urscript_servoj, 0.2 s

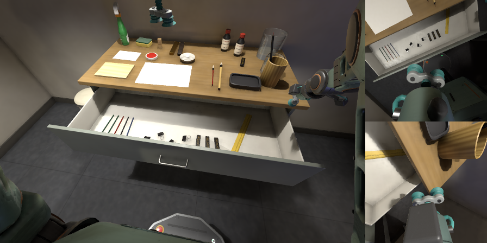R joints 137 -12 -31 102 -28 -1 -77, 655 -349 301, 59 -9 -80, 79 -14 60, 40. L joints 160 0 29 72 50 -85 120, 522 127 582, 2 -12 -99, -61 -79 8, 40. Torso joints 538. Camera 125 12 717, 62 10 -78, 17 -99 0
servoj([2.3901, -0.2012, -0.5457, 1.7735, -0.4868, -0.0170, -1.3398]) # right
rq_move(0) # right
servoj([2.7948, 0.0057, 0.5039, 1.2575, 0.8671, -1.4774, 2.0911]) # left
rq_move(0) # left
set_torso([0.538])

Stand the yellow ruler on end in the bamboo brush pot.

servoj([2.3391, -0.2084, -0.5020, 1.7782, -0.4839, -0.1012, -1.2719]) # right
servoj([2.7939, 0.0049, 0.5036, 1.2565, 0.8668, -1.4777, 2.0911]) # left
